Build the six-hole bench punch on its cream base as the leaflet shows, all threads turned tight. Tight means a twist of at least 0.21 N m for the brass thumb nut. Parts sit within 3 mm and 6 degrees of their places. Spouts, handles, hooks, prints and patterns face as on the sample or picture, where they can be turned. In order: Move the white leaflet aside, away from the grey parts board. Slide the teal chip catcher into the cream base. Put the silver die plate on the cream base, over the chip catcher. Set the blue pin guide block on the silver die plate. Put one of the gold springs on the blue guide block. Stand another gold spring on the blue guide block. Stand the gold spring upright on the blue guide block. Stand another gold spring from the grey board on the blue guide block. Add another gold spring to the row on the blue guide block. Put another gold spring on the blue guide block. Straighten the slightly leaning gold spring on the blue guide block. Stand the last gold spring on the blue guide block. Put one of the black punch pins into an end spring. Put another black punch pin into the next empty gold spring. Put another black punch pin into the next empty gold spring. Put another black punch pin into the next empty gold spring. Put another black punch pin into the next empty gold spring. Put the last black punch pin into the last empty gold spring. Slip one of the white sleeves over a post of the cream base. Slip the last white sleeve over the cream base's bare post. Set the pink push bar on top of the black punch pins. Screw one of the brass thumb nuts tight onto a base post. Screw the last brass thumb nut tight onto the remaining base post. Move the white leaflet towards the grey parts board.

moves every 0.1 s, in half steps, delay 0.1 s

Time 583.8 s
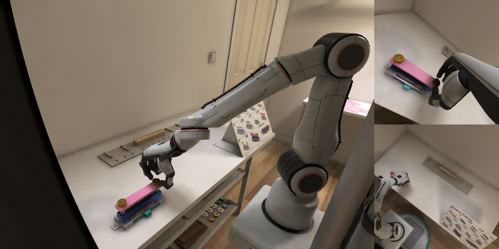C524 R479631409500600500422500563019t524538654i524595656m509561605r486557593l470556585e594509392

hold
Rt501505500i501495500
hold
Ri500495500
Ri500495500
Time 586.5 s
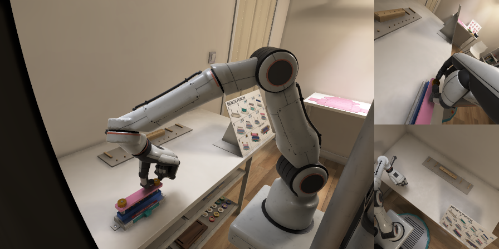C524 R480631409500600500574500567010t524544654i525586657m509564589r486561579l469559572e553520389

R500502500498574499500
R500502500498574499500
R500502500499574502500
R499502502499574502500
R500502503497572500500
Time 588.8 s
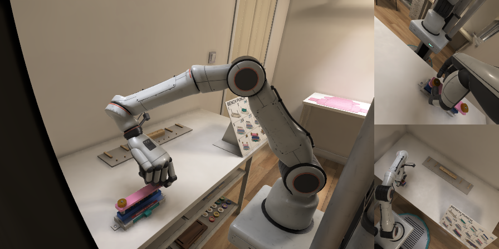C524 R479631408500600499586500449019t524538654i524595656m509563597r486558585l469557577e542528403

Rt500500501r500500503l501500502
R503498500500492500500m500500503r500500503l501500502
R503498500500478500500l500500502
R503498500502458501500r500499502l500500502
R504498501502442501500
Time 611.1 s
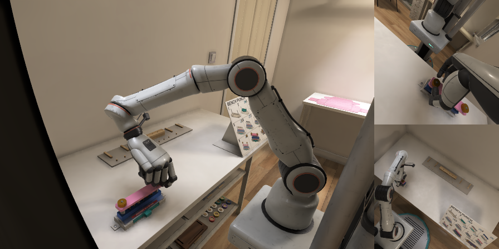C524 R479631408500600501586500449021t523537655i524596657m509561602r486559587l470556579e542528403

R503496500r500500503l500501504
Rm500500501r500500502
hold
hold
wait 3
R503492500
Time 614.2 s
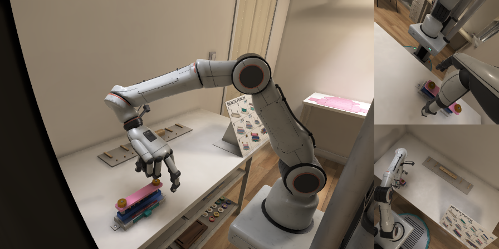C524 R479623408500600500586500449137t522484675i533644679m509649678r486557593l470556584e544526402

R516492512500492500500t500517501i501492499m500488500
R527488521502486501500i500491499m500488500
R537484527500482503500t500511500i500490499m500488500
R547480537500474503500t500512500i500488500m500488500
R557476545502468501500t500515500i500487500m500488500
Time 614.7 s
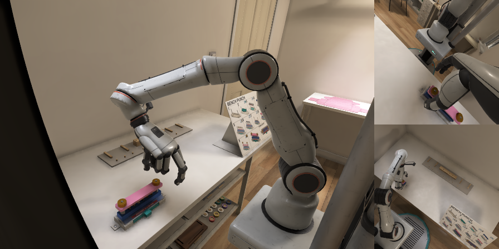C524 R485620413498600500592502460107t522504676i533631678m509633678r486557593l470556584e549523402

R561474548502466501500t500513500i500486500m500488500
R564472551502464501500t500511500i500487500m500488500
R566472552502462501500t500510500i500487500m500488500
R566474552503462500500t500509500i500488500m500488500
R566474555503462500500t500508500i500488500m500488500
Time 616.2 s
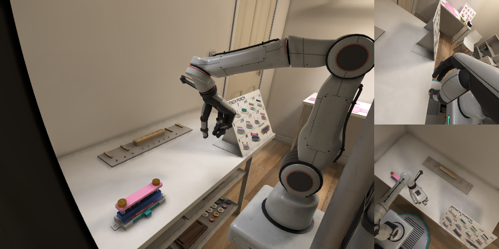C524 R532600458492599492581511558037t521538676i534596677m509596677r486557593l470556584e600509390

R550474565502462501500i500502501m500502501
R549474564502464501500
R547472563502464501500
R547472563502464501500
R549474564502462501500
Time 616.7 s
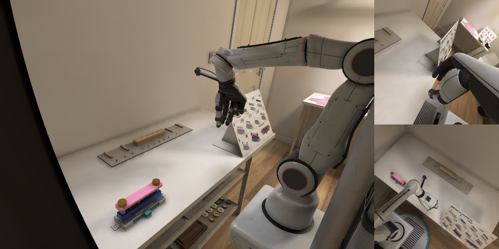C524 R545593475494599488555514583042t521535676i534598678m509598678r486557593l470556585e607511381

R546474564502464501500
R545472566502464501500
R545472566500464500500
R545472569500462500500
R544472570502464501500
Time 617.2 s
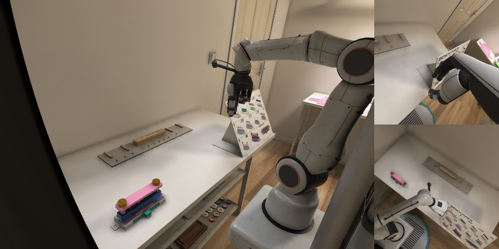C524 R557587490497599484526516595042t521535676i534598678m509598678r486557593l470556585e603511377

R544472573502464501500
R543472572500464500500
R541472573500462500500
R538474571499464502500
R535474571499464502500
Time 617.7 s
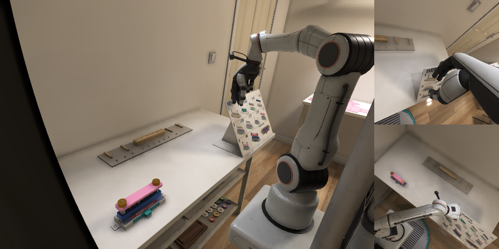C524 R569579511504598481488519597042t521535676i534598678m509598678r486557593l470556585e596509389

R536474574500464500500
R534474573500464500500
R534474573498464499500
R533476572498464499500
R531476573498464499500
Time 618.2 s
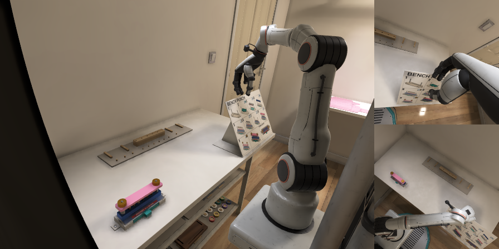C524 R579572531511598481455522587042t521535676i534598678m509598678r486557593l470556585e595511411

R531476570498464499500
R531484568498464499500
R529496564498468499500
R523520549497476500500
R514538531498484499500
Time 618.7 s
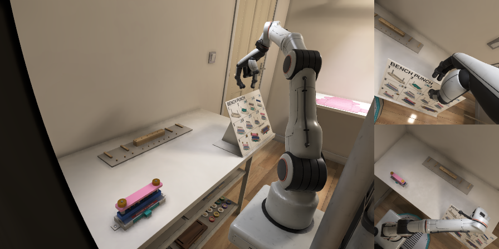C524 R587568549517597484432523569042t521535676i534598678m509598678r486557593l470556585e598523440

R506536515500492500500
R500524503
R501512496
R500504497500500500500
hold
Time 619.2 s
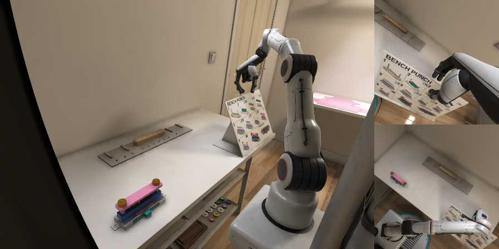C524 R589576554518597484426524563042t521535676i534598678m509598678r486557593l470556585e599527446

R500498497
hold
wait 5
R498496496
hold
R498498496
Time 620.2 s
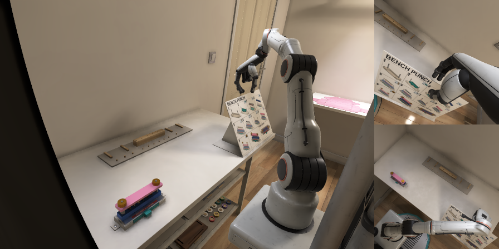C524 R588576554518597484426524563042t521535676i534598678m509598678r486557593l470556585e599527446

hold
hold
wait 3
R500506497
R498516496501498498500
R498522496
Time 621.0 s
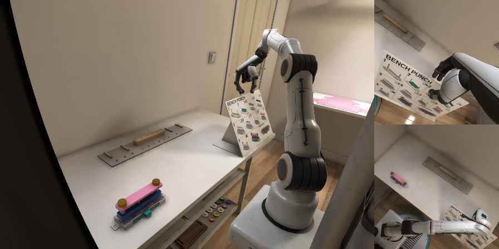C524 R588577553518597484426524563042t521535676i534598678m509598678r486557593l470556585e599527446

R500524497
R500524497
R500522497
R500520497
R500516497
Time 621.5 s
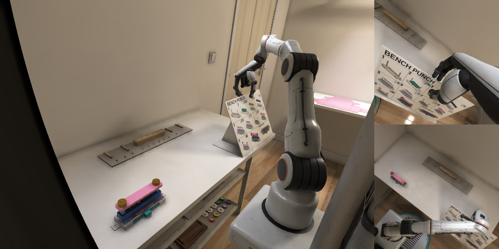C524 R588584553519597485426524563042t521535676i534598678m509598678r486557593l470556585e599526444

R500508497
hold
R500498497
hold
Rt500503500i500497500m500497500
Rt500505500i500494500m500495500
Rm500495500
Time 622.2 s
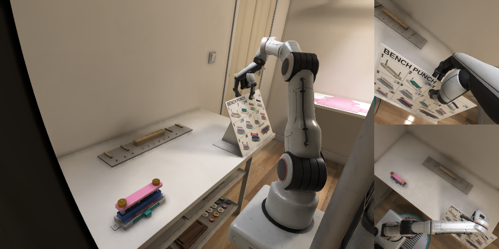C524 R588586553519597485426524563039t522536676i534596678m509597678r486557593l470556585e599526444

Rt500504500i500494500m500495500
Rt500503500i500494500m500495500
Rt500503500i500494500m500495500
Rt500504500i500494500m500495500
Ri500494500m500495500
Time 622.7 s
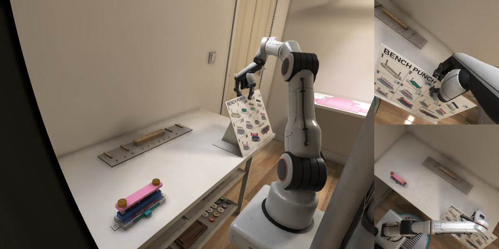C524 R588586553519597485426524563024t522542676i534587678m509589678r486557593l470556585e599526444

Rt500504500i500494500m500495500
Rt499504500i500494500m500495500
Rt499504500i500498499m500495500
Rt500504500m500495500
Rt500504500m500495500
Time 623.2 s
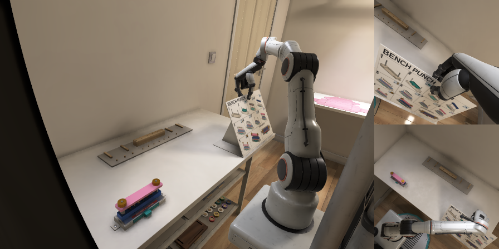C524 R588586553519597485426524563011t521548676i534580678m509581678r486557593l470556585e599526444

Rt500504500m500499500
Rt500504500i500501500
Rt500504500
Rt500504500
Rt500504500i500501500
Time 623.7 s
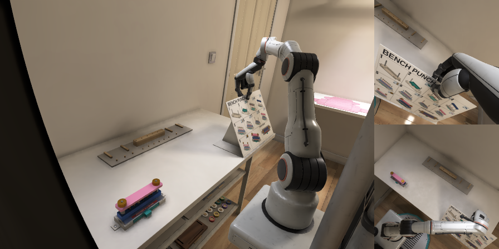C524 R588586553519597485426524563005t522554677i534581678m509579678r486557593l470556585e599526444

Rt500504500
Rt500504499i500499500m500497499
Rt501512495i499494498m500492496r500500497l500500497
R500498497t502521491i498490496m499488494r500500496l501500496
Rt502522491i498490497m499488494r500500496l501501496
Rr500500496l501501496
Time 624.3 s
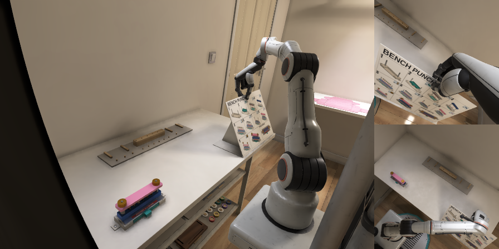C524 R588586553519597485426524563000t522559676i533579677m509578678r486557591l470556582e599526444

Rm499488494r500500496l501501496
Rr500501496
Rr500501496l500501497
Rr499501496l500501497
R506494492502500501500
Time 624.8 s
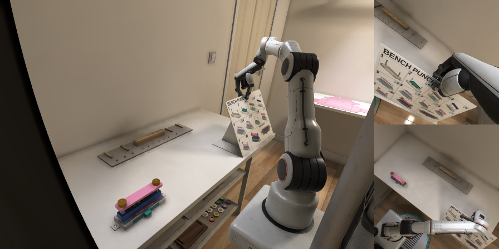C524 R588586553519597485426524563000t522559675i533578677m509578678r486558585l470557577e599526444

R514490486503500502500r499501497l500501497
R523482477505500507500
R529478472507500508500
R532478469507500508500t502520492r500502498l500501499
R532480469507502508500
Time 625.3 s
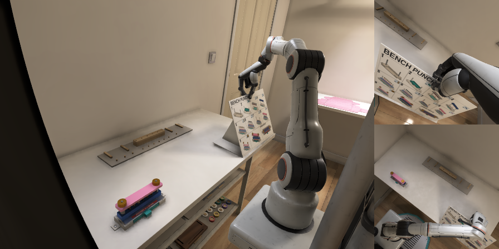C524 R592583550515598488425519563000t522559675i533578677m509578678r486559581l469559573e600522438

R532482469507500508500
R533482468507500508500
R534482470507500508500
R531480471507500508500
R522474479503500505500
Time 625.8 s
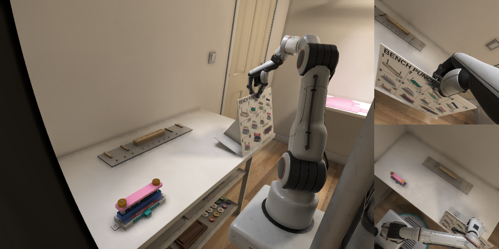C524 R601579542508600495424509564000t522559675i533578677m509578677r486560579l469560572e603517428

R513468487
R504470495500500500500
R500474497
hold
hold
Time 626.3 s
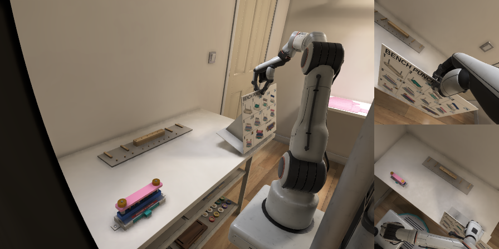C524 R604573540505600497424506564000t522559676i533578677m509577677r486560579l469560572e604516425

R498498499
hold
hold
hold
hold
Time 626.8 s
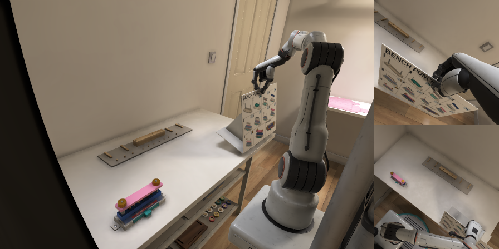C524 R604572540505600496424506564000t522559676i533578677m509577677r486560579l469560572e604516425

hold
hold
R489496494
R479496491
R461496485
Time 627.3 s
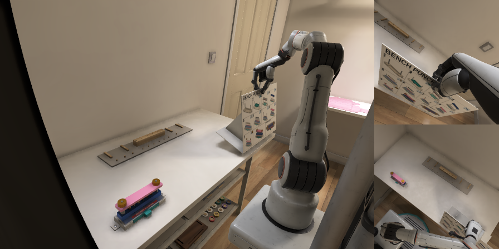C524 R604572540505600496424506564000t522559676i533578677m509577677r486560579l469560572e604516425

R448498479
R433496475500498500500
R424496473t502520492i498491496m499490495r500501500
R420496472
R418496471502498501500
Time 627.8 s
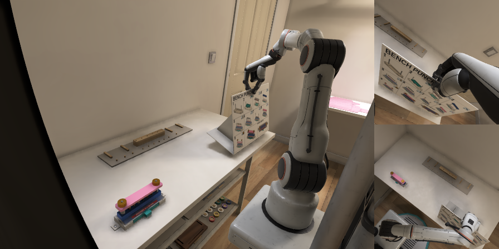C524 R591572535505600496423506564000t522559676i533578677m509577677r486560579l469560572e599513418

R421496471
R421496471
R420496472499498502500
R423496472
R423498472
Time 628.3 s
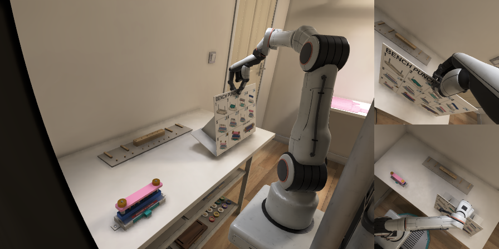C524 R567572527505600496422506563000t522559675i533578677m509577677r486561580l469560572e595511410

R420496472502498501500
R420496472
R424496473
R433498475500498503500
R441500479
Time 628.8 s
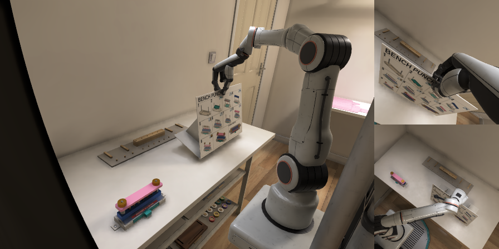C524 R546572520506600497422506562000t522559675i533578677m509577677r486561580l469560572e593510405

R463508486
R485520493
R498524499
R499520502500500500500
R488514509498500499500
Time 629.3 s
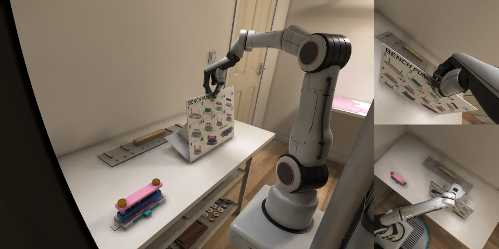C524 R537576517505600496421506561000t522559675i533578677m509577677r486561580l469560572e592510404

R476512517497500495500
R469512524495500493500
R467512525493500492500
R467514525493500492500t501519493m499490496
R467514525495500493500
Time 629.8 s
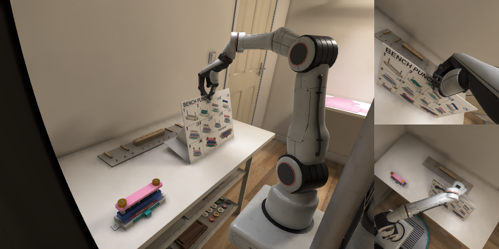C524 R532580521509599493422511561000t522559675i533578677m509577677r486561580l469560572e588512414

R471514521495500493500
R475514519495500493500
R478512515497500495500
R482510514498500496500
R483508512500500497500
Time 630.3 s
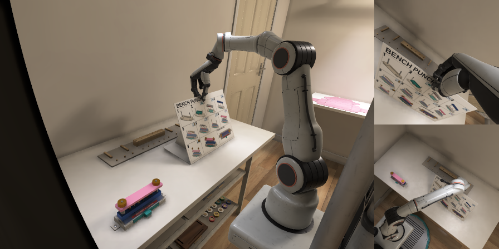C524 R523584528517598487423521560000t521559676i533579677m508577678r486561580l469560572e582517426

R487506510500500497500
R493504505498500499500
hold
hold
hold
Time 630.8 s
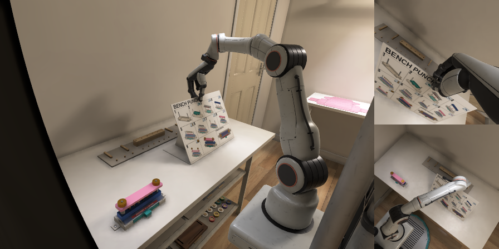C524 R520586530519597485424524560000t521559676i533579677m508578678r486561580l469560572e579520430

Rt500510496i499495498m500495497
Rt500501500i500499500m500499500
Rt500499500i500501500m500501500
Rt500498500i500502500m500501500
Rt500498500i500502500m500502500
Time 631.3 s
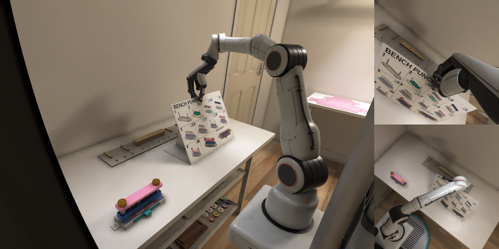C524 R520586530519597485423524560001t521557676i533580677m509579678r486561580l469560572e579519430

Rt500498500i500502500m500503500
Rt500489500i500509500m500509499r500499502l501497503
Rt500484500i500515500m500514499r500497509l500498504
Rt500481501i501517501m500515500r500499507l501497508
Ri501510501r500499504l500499505
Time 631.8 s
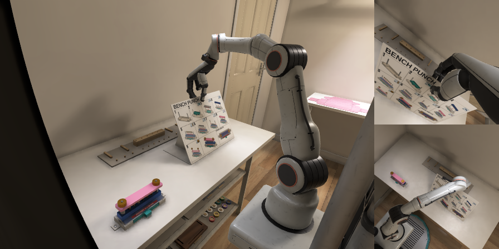C524 R520586530519597485423524560026t521545676i533593677m509591677r486558585l469557576e579519430

Ri500503500r500500503
Ri500499500l501500502
Rr500500503l501500502
Rr500500503l501500502
Rr500500503l500500503
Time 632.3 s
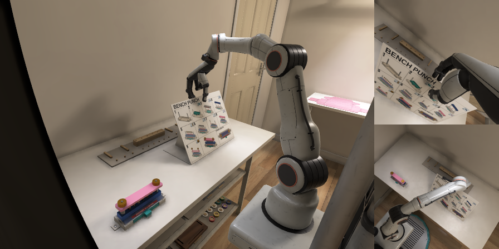C524 R520586530519597485423524560042t521535677i534598678m509598678r486558590l469556581e579519430

hold
Rr500499502
Rl501499501
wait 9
R504490498
R504478498
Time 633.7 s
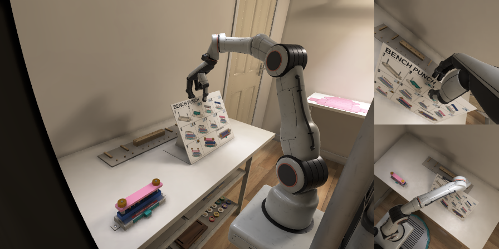C524 R520586530519597485423524560042t521535677i534598678m509598678r486557594l470555585e579519430

R501460498
R501446498
R503434500500502500500
R506428502500506500500
R506432502
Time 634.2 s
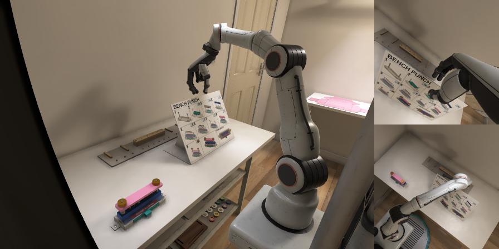C524 R520575530518597485424524560042t521535677i534598678m509598678r486557594l470555585e579520431

R504444501498504499500
R504460501
R503472500500502500500
R503486500
hold
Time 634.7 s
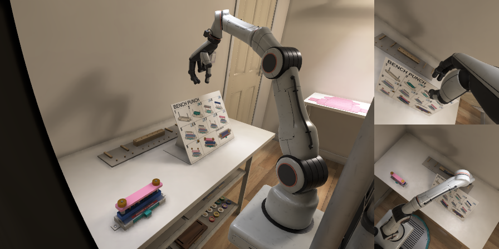C524 R521561531518597485426524563042t521535677i534598678m509598678r486557594l470555585e577522434

hold
hold
hold
hold
hold
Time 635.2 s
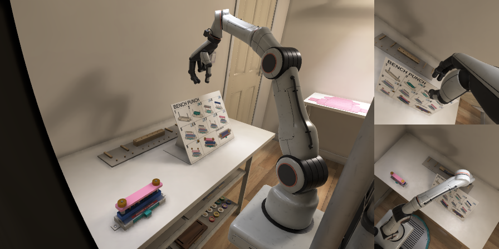C524 R521561531518597485426524563042t521535677i534598678m509598678r486557594l470555585e577522434

hold
hold
hold
hold
hold
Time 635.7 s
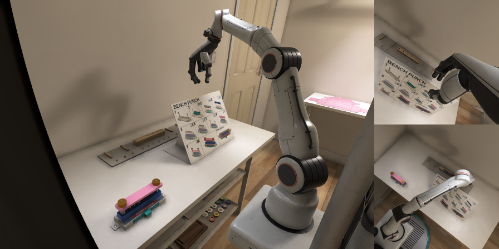C524 R521561531518597485426524563042t521535677i534598678m509598678r486557594l470555585e577522434

done
